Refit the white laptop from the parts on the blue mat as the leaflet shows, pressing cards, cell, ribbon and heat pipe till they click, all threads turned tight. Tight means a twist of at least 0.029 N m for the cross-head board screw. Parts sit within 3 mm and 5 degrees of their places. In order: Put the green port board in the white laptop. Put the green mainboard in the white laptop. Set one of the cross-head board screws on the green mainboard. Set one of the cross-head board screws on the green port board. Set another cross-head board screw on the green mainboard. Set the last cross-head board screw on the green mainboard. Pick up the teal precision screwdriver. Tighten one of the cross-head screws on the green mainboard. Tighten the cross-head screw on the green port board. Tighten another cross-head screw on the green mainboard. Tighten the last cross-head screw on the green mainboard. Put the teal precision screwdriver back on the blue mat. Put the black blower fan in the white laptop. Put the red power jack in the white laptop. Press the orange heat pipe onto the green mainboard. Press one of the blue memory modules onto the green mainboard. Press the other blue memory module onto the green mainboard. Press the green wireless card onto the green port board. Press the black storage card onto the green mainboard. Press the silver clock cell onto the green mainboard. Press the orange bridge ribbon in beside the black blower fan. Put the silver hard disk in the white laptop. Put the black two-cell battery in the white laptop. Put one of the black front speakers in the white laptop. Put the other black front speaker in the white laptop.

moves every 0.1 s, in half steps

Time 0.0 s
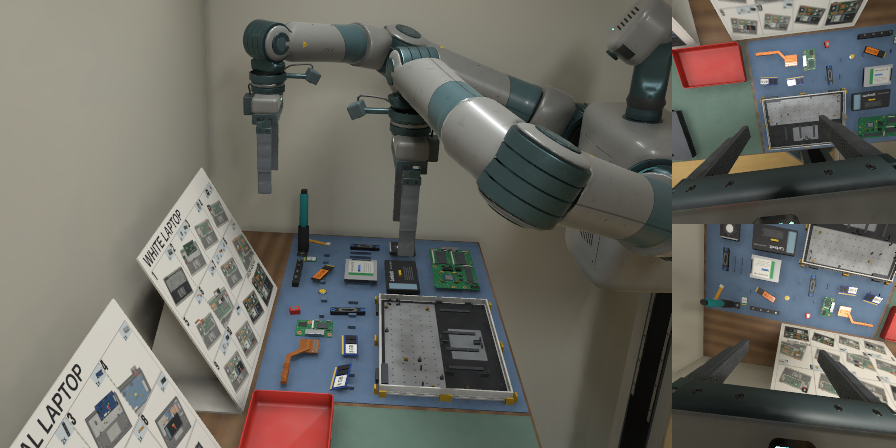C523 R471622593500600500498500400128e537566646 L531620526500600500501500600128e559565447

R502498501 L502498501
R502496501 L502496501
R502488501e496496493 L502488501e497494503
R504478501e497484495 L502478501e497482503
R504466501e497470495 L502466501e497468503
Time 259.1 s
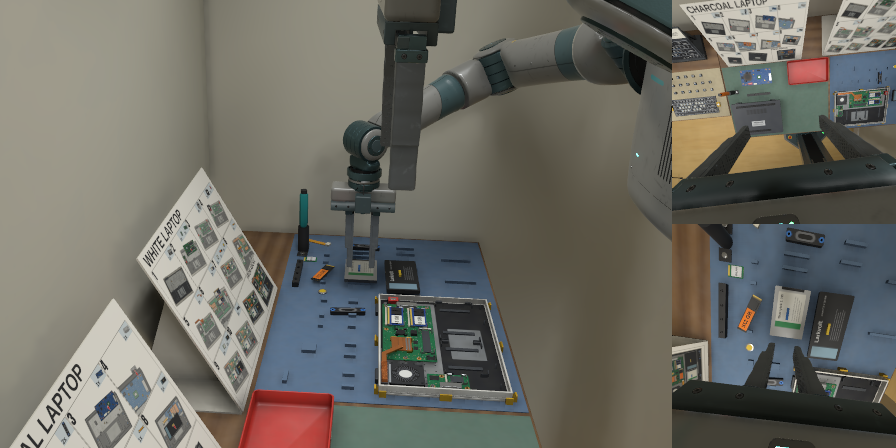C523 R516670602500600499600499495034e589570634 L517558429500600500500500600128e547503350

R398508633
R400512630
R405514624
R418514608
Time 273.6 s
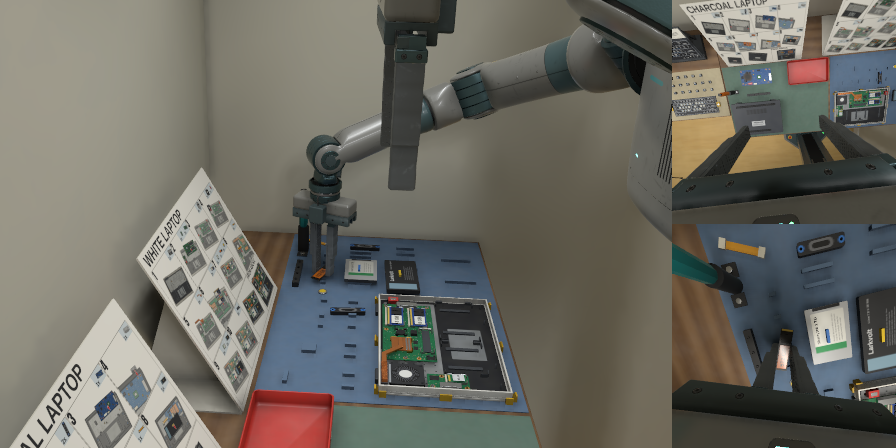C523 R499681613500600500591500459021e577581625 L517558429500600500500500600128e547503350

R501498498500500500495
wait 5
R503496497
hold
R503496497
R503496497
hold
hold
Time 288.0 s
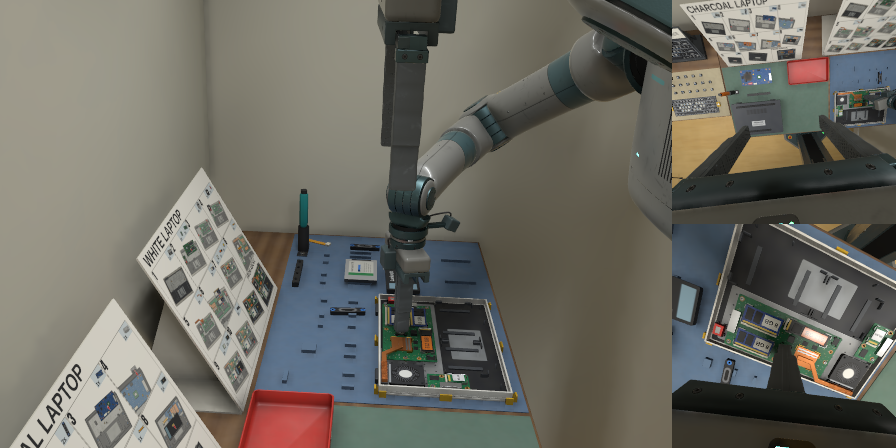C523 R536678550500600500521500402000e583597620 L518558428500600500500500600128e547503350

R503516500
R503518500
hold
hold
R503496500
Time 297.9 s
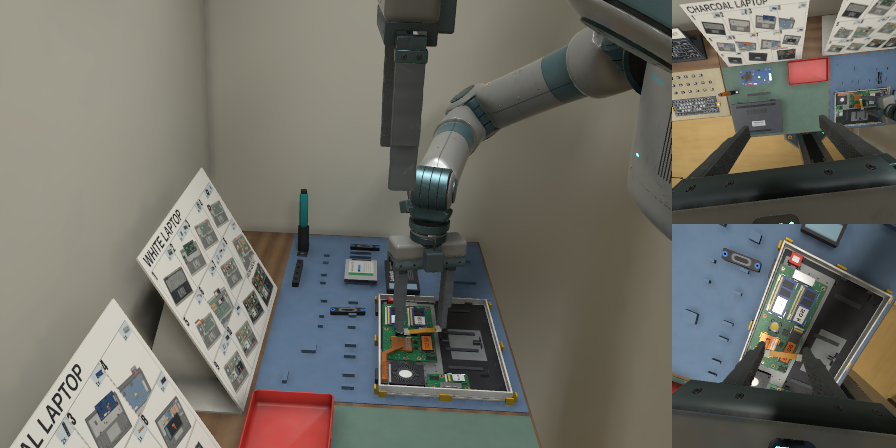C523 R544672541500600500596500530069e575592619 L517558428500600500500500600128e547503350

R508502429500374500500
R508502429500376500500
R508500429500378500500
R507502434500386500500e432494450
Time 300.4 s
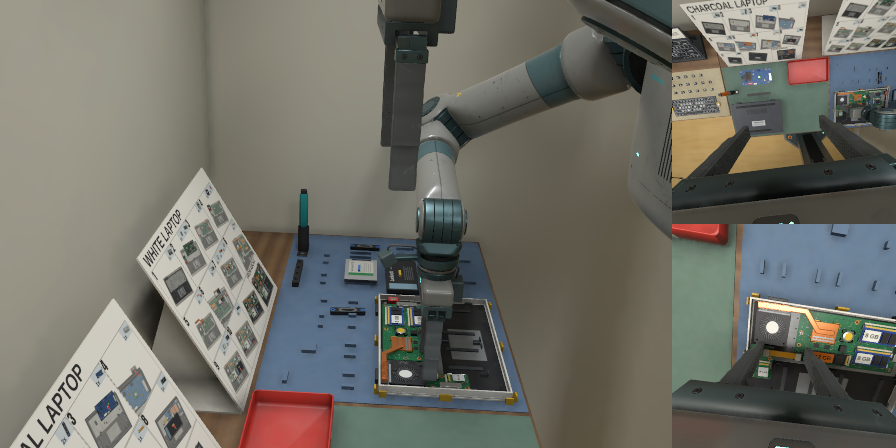C523 R546679522500600500505500600074e557594604 L518558428500600500500500600128e547503350

R504490498
R510488498
R518490499
R518494499
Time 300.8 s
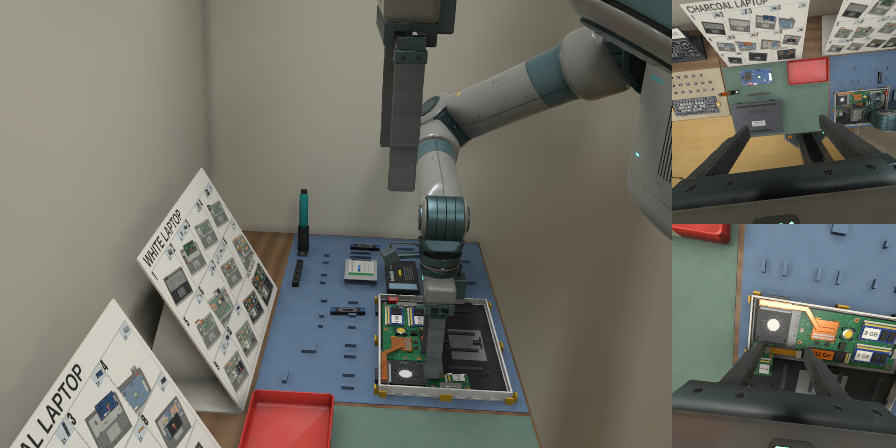C523 R547677521500600500505500600074e557594604 L517558428500600500500500600128e547503350

hold
hold
R501498498500500500474
hold
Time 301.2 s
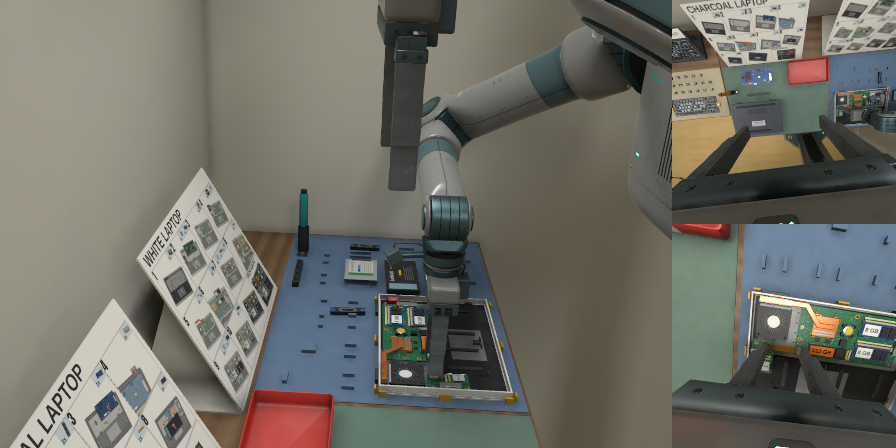C523 R548677521500600500505500600048e557594604 L517558428500600500500500600128e547503350

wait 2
R503500500
R503502500
R503506500
R502508501
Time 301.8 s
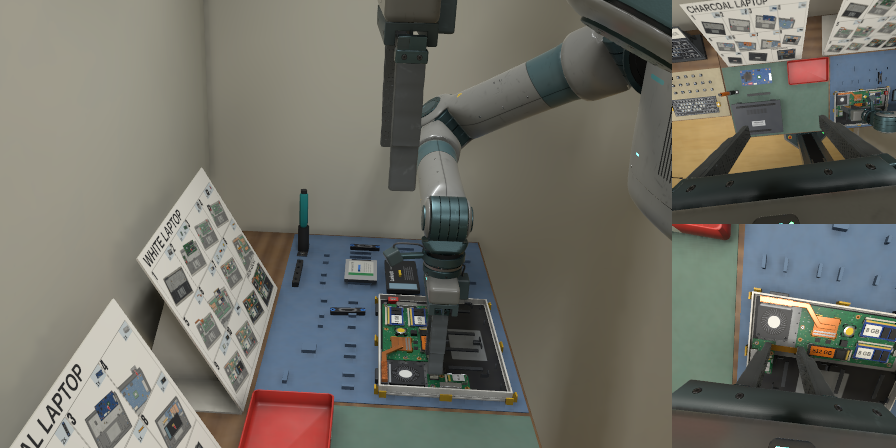C523 R548678521500600500505500600048e557594604 L517558428500600500500500600128e547503350

R502510501
R502512501
R502514501
R502516501
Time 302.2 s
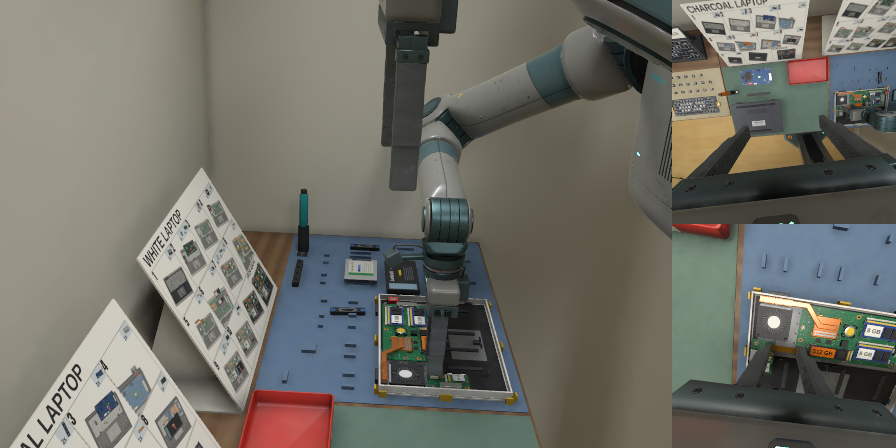C523 R548678521500600500505500600048e558594604 L518558428500600500500500600128e547503350

R502518501
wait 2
R502498501
R499480507500504500500
R490464538500518500500
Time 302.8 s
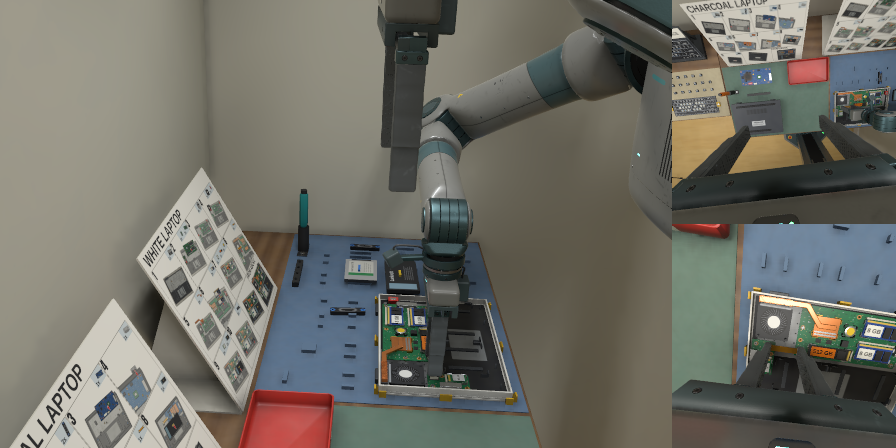C523 R548678521500600500505500600048e557594604 L517558428500600500500500600128e547503350

R479452578499536502500
R469458619500556500500
R462468644500568500486
R457478658500574500500
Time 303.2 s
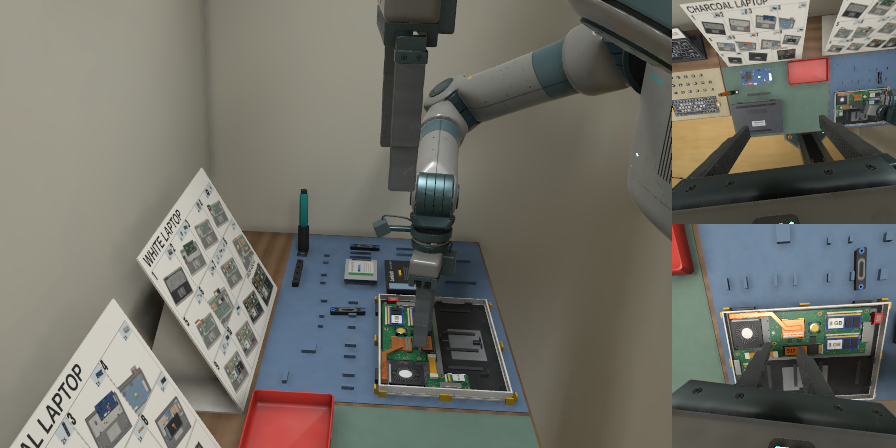C523 R543672536500600500530500595036e566585616 L518558428500600500500500600128e547503350

R454484663500578500500
R452490664502578501500
R450494665502578501500
R450498665502578501500
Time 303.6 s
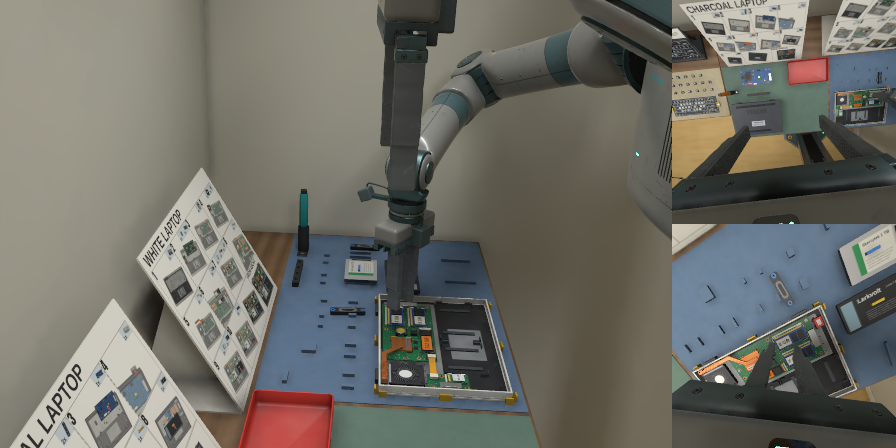C523 R535670563500600500567500574034e580575629 L517558429500600500500500600128e547503350

R451500666502578501500
R452506664500578500500
R454510663502578501500
R456512654500574503500
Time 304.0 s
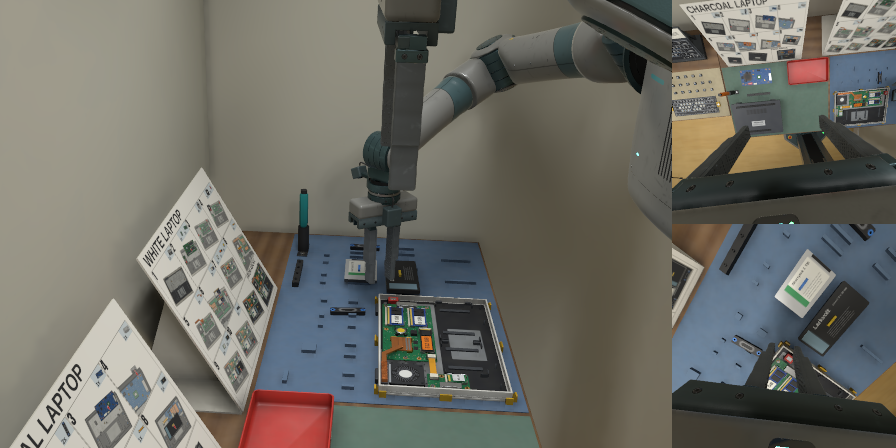C523 R527671589501600500592500539034e589568635 L518558429500600500500500600128e547503350

R458512641502568501500
R466510619502556501500
R474508597502546501500
R482508567502532501500e493496499
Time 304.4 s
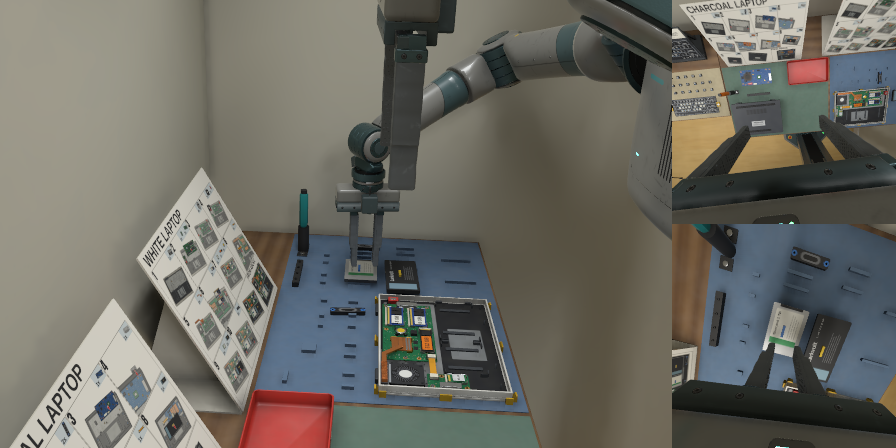C523 R520673610500600499600500505034e592566636 L517558429500600500500500600128e547503350

R489508542502522501500e491498498
R495504522
R498500509
hold
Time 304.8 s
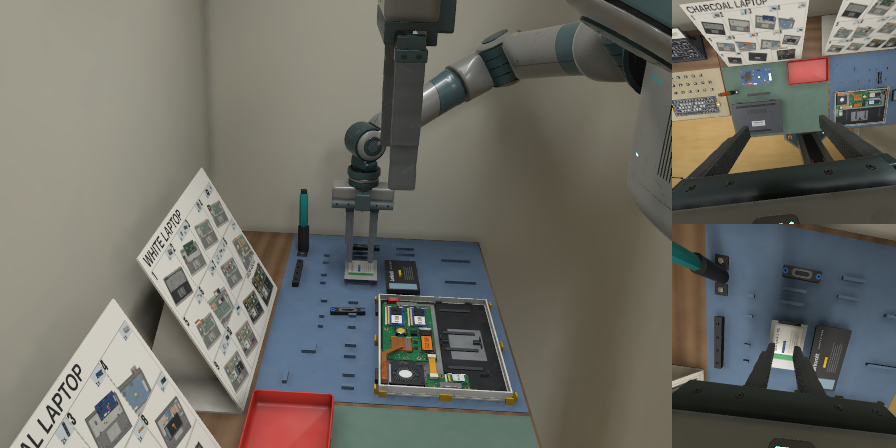C523 R519675615500600500600500496034e591566636 L517558429500600500500500600128e547503350

hold
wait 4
R501496496
hold
hold
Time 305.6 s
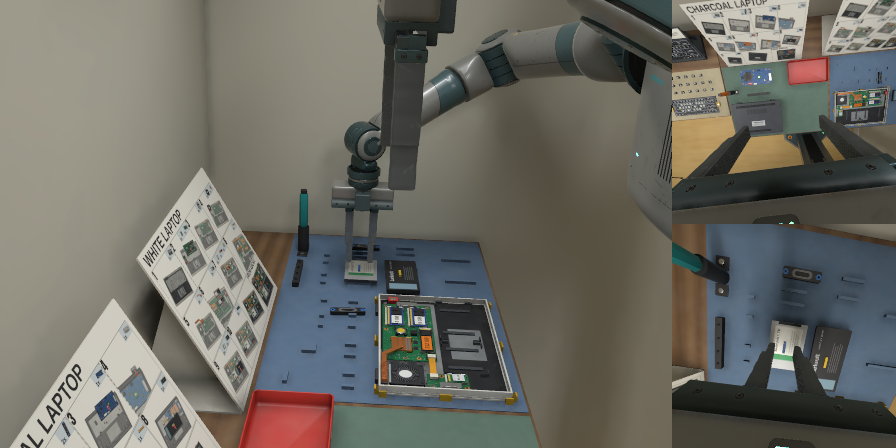C523 R519674615500600500600500496034e591566636 L517558429500600500500500600128e547503350

R503498497
hold
hold
R504506498500500500480
R504514498
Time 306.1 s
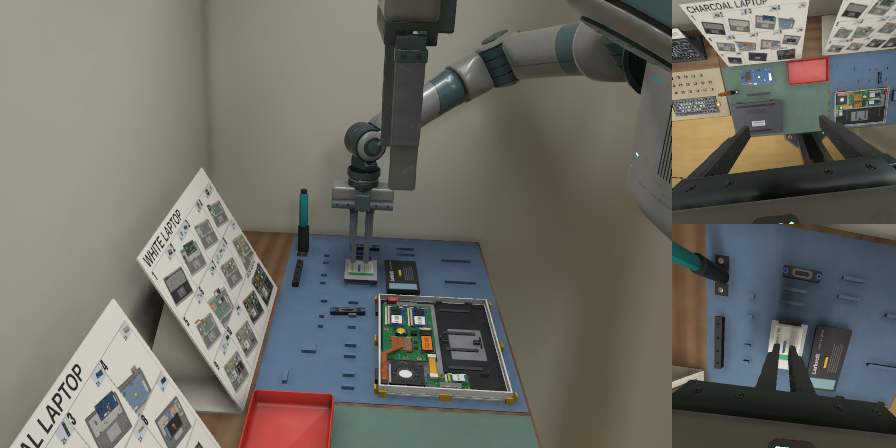C523 R519675615500600500600500496016e591566636 L517558429500600500500500600128e547503350

R503520500
R501522498
R501518498
R501512498
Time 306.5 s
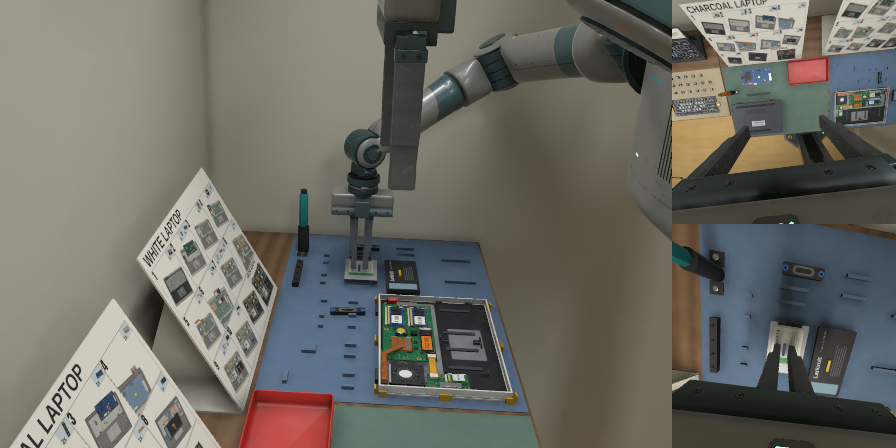C523 R519679615500600500600500496014e590568635 L517558429500600500500500600128e547503350

R501506498
hold
hold
hold
R503498500500500500486
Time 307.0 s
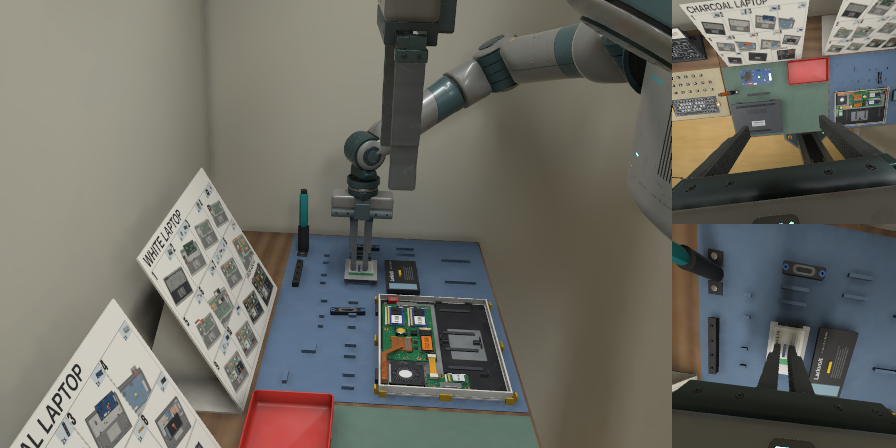C523 R519679615500600500600500496014e590568635 L517558429500600500500500600128e547503350

hold
hold
R501496498
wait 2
R503476497
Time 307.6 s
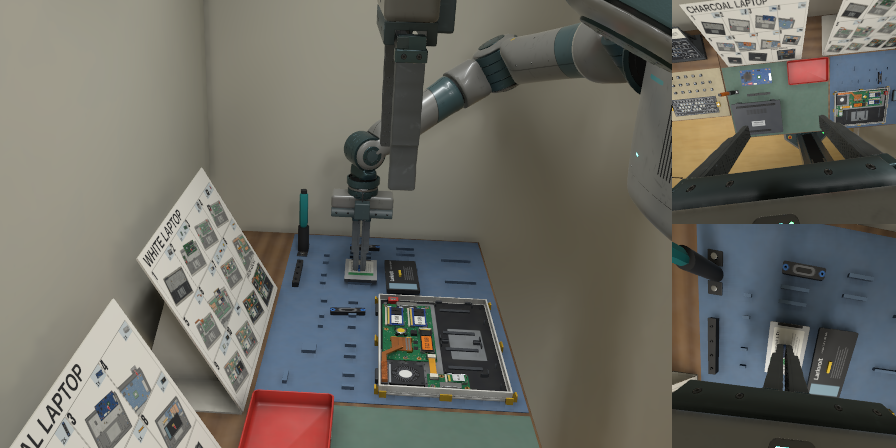C523 R519679615500600500600500496004e590568635 L517558429500600500500500600128e547503350

R506456489
R524442455
R546442411
R566452371
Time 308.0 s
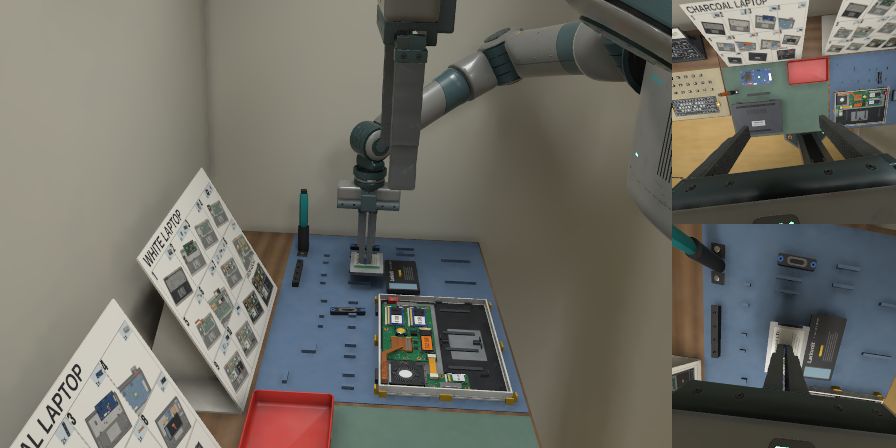C523 R521673610500600500600500496004e592565637 L517558429500600500500500600128e547503350

R576464348
R582478337
R584486334498502499500
R586492333
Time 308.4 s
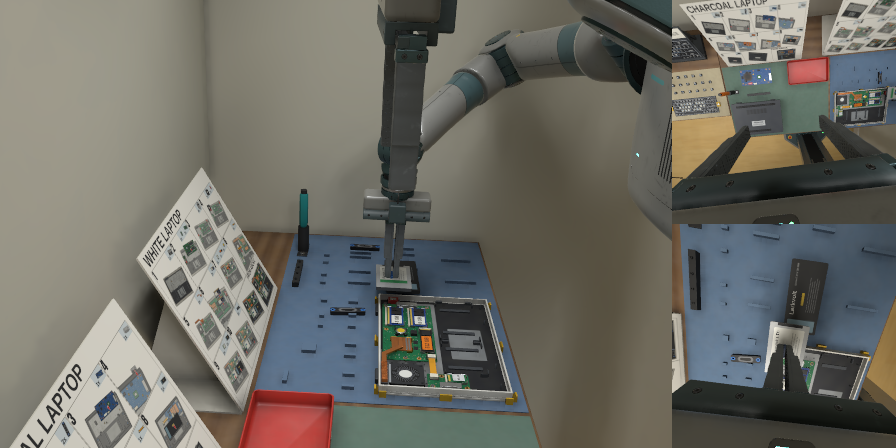C523 R535668582499600500600501495004e593566637 L517558429500600500500500600128e547503350

R586496333e453552470
R587502331
R584508332
R584512334
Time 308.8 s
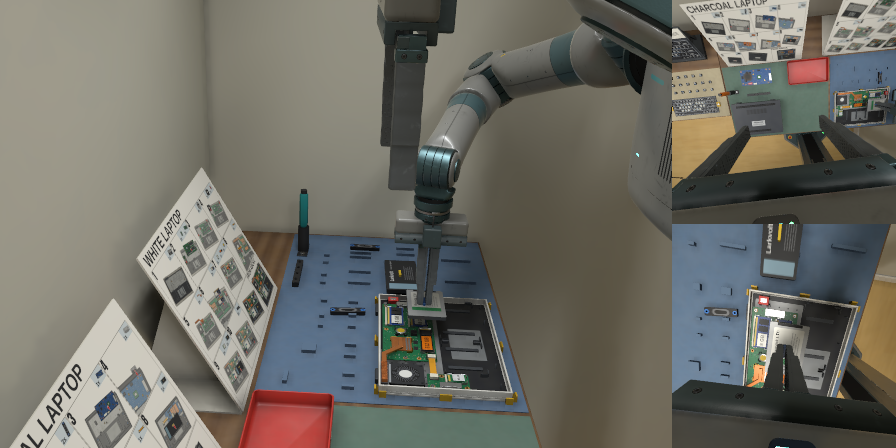C523 R549669556499600500600501495004e585576631 L517558429500600500500500600128e547503350

R581516342
R572516360
R560518384498500499500
R541524420
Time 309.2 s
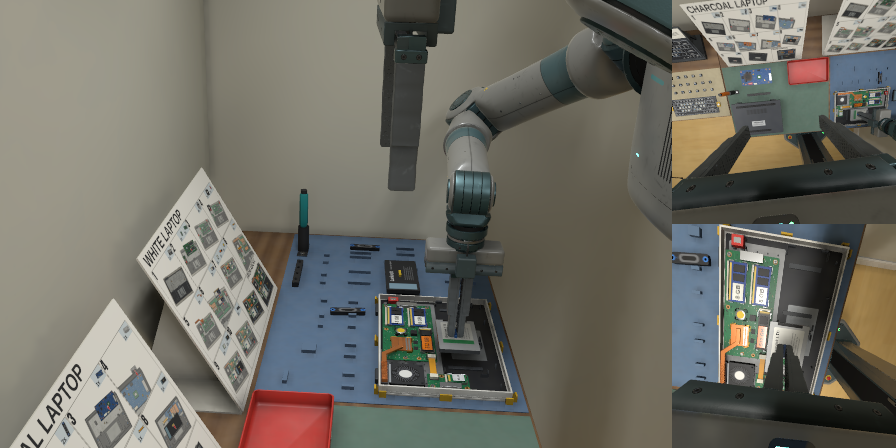C523 R559672536500600500600500495004e576593618 L517558428500600500500500600128e547503350

R525526456
R512520482
R505512494
hold
